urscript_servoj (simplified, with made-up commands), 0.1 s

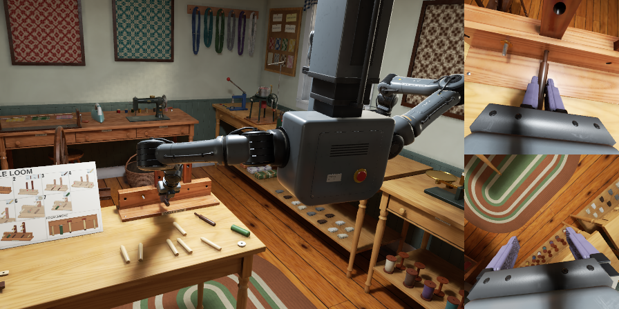R joints 7 123 -5 111 -70 31 -131, 383 -508 382, 14 5 -99, 91 -41 10, 94. L joints 70 66 -96 92 -34 -26 -67, 587 441 82, 57 9 -82, 14 -99 -1, 17. Torso joints 692. Base. Camera -930 682 836, 89 -33 -33, -33 -94 6
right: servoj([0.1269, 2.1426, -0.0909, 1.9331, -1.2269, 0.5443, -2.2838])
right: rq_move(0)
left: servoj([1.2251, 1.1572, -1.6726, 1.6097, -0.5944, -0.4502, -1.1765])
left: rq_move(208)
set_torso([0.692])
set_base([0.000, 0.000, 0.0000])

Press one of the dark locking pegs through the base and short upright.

right: servoj([0.1245, 2.1429, -0.0885, 1.9317, -1.2259, 0.5447, -2.2833])
left: servoj([1.2314, 1.1327, -1.6648, 1.5680, -0.5996, -0.4348, -1.1853])
left: rq_move(254)
